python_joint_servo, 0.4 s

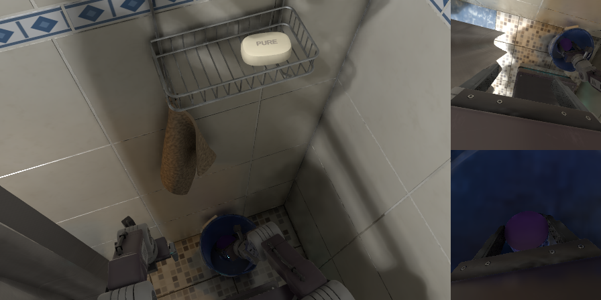R joints -10 121 60 -20 -31 -168, 427 -78 116, 43 25 -87, 33 -94 -11, 84. L joints -3 14 131 0 35 3, 334 173 590, 0 0 -100, 0 -100 0, 110. Torso joints 302. Camera 73 57 1689, 43 -16 -89, -33 -94 0
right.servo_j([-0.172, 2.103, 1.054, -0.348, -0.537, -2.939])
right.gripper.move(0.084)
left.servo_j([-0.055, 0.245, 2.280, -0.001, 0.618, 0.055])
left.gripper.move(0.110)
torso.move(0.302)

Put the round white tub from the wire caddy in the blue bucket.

right.servo_j([-0.173, 2.090, 1.078, -0.341, -0.548, -2.946])
right.gripper.move(0.079)
left.servo_j([-0.052, 0.238, 2.278, 0.000, 0.626, 0.052])
torso.move(0.294)
